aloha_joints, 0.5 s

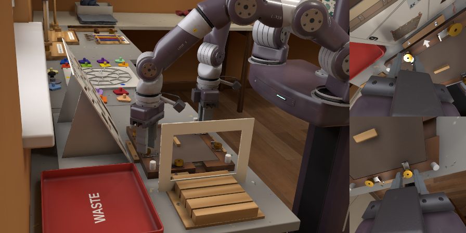R joints -27 18 40 107 0 16 33, 335 -48 53, 0 0 -100, -9 -100 0, 33. L joints -13 52 18 64 0 46 -33, 550 72 53, -1 0 -100, -72 -69 0, 33. Torso joints 678. Base. Camera 804 1054 549, -30 -88 -37, -95 29 6
[-0.235, 0.900, 0.321, 1.121, -0.001, 0.806, -0.571, 0.35, -0.476, 0.308, 0.698, 1.862, 0.000, 0.274, 0.568, 0.35, 0.678, 0.000, 0.000, 0.000]

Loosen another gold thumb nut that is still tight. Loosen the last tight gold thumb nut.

[-0.235, 0.905, 0.323, 1.114, -0.001, 0.808, -1.756, 0.35, -0.474, 0.315, 0.691, 1.865, 0.013, 0.271, 1.740, 0.35, 0.678, 0.000, 0.000, 0.000]
